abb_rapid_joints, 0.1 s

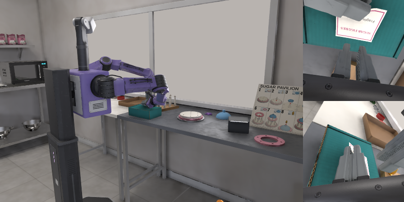R joints 93 20 59 76 34 -43 33, 553 96 107, -1 96 -27, 75 18 63, 4. L joints 112 12 48 61 -26 -85 71, 622 118 115, 0 0 -100, -20 98 0, 15. Torso joints 703. Base. Camera -519 -1343 505, 61 76 -21, 78 -63 -2
T_ROB_R: MoveAbsJ [92.7,20.2,59.0,76.2,34.2,-43.2,33.1], vmax, fine, tool0;
T_ROB_R: g_MoveTo 4.2;
T_ROB_L: MoveAbsJ [112.5,11.7,47.8,61.4,-26.1,-85.2,70.9], vmax, fine, tool0;
T_ROB_L: g_MoveTo 15.1;
Set_torso [703.5];
Set_base [0.0,0.0,0.0];

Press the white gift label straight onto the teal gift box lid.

T_ROB_R: MoveAbsJ [94.1,18.2,56.3,74.1,35.5,-46.4,41.6], vmax, fine, tool0;
T_ROB_R: g_MoveTo 0.0;
T_ROB_L: MoveAbsJ [112.3,12.3,46.6,65.5,-28.4,-80.8,71.4], vmax, fine, tool0;
